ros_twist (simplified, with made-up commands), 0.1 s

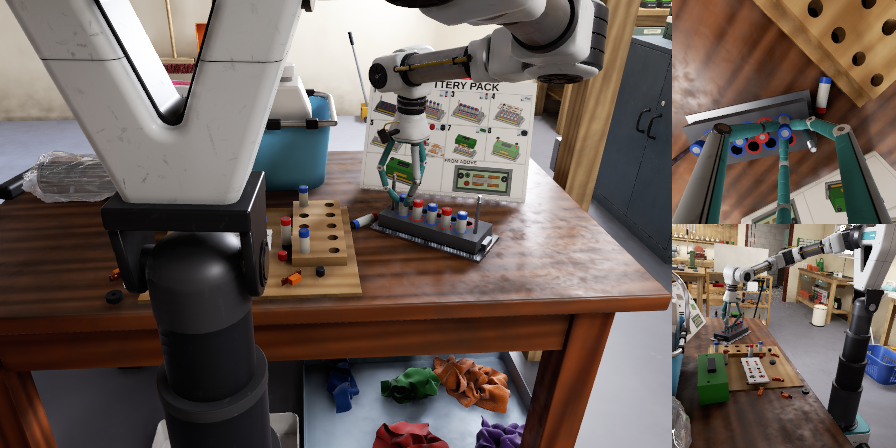R 631 -276 78, 4 0 -100, 96 27 3, 15, tips 0 -13 198, 12 7 199, -12 7 199. Base. Camera -447 -154 596, 88 2 -47, 3 -100 0

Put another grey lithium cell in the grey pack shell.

twist: {linear: {x: 0.000, y: 0.000, z: 0.000}, angular: {x: 0.00, y: 0.00, z: 0.00}}
gripper: {position: 0.000}
thumb: {thumb_x: 0.000, thumb_y: 0.000, thumb_z: 0.000}
index: {index_x: 0.000, index_y: 0.000, index_z: 0.000}
middle: {middle_x: 0.000, middle_y: 0.000, middle_z: 0.000}
cmd_vel: {linear: {x: 0.000, y: 0.000}, angular: {z: 0.00}}
